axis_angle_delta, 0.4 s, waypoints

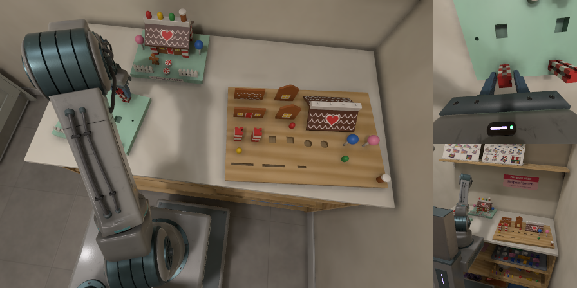R 559 261 73, 0 1 -100, 13 99 1, 38. Base. Camera 144 -149 797, 34 5 -94, 13 -99 0

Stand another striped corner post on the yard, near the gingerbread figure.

position: 0.1 -1.0 4.0; rotation: -0.32 -0.78 -0.54 0.6
base: 0.0 0.0 0.0
